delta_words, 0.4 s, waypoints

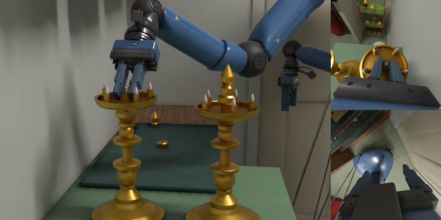R 495 388 1792, 0 100 0, 49 0 87, 94. L -81 173 928, -17 71 -68, -97 0 25, 24. Base. Camera 1230, 0 22 98, 100 0 0

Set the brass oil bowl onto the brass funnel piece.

R away 1 tipaway 0 L down 14 away 1 tipaway 0 open 14
